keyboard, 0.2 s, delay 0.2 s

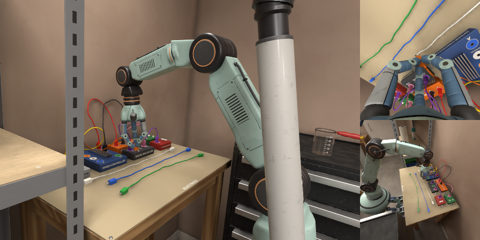R -147 270 870, 13 99 -3, -94 14 30, 6, tips 0 -7 144, 12 4 146, -12 5 146. Base. Camera 356, 1 19 98, 100 -8 0

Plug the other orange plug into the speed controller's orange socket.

> a28 r2 s16 i5 e7 j9 x6
